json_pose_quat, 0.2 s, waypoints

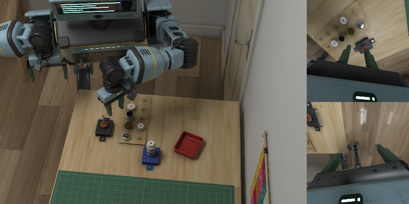R 379 -207 176, 0 0 -100, 0 -100 0, 110. L 521 24 122, -1 1 -100, 53 -85 -1, 42. Base. Camera 1732 -6 1560, -65 9 -76, 13 99 1
{"right": {"position": [0.379, -0.207, 0.176], "rotation": [0.000, 1.000, 0.000, 0.000], "gripper": 0.110}, "left": {"position": [0.521, 0.024, 0.122], "rotation": [0.004, -0.962, -0.273, 0.003], "gripper": 0.042}, "base": [0.000, 0.000, 0.000]}

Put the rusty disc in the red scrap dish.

{"left": {"position": [0.518, -0.011, 0.117]}}
